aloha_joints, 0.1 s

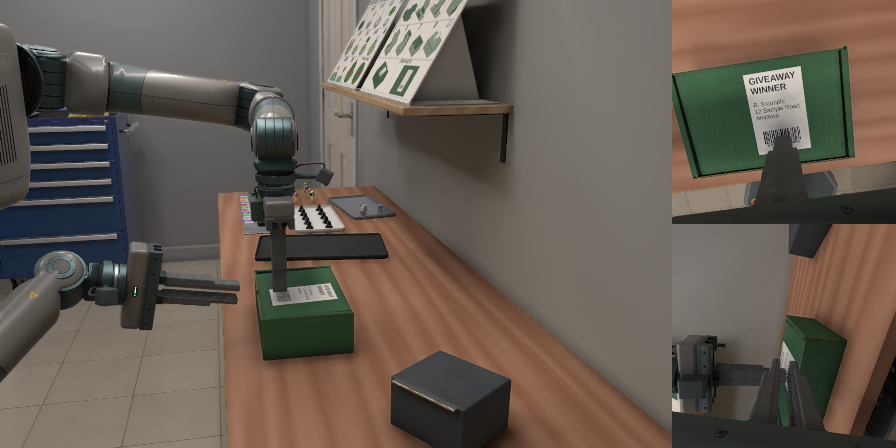R joints 14 21 -65 131 -33 -58 -38, 497 60 914, 86 47 -21, -19 -8 -98, 11. L joints 79 36 -90 110 -101 87 94, 556 150 897, 0 0 -100, 34 -94 0, 0. Torso joints 734. Base. Camera 832 -852 1298, -16 95 -27, 99 17 -1
[1.381, 0.624, -1.568, 1.916, -1.758, 1.523, 1.642, 0.00, 0.239, 0.369, -1.134, 2.278, -0.574, -1.020, -0.664, 0.09, 0.734, 0.000, 0.000, 0.000]

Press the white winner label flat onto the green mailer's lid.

[1.381, 0.624, -1.568, 1.916, -1.758, 1.523, 1.642, 0.00, 0.239, 0.367, -1.135, 2.275, -0.575, -1.019, -0.663, 0.09, 0.734, 0.000, 0.000, 0.000]
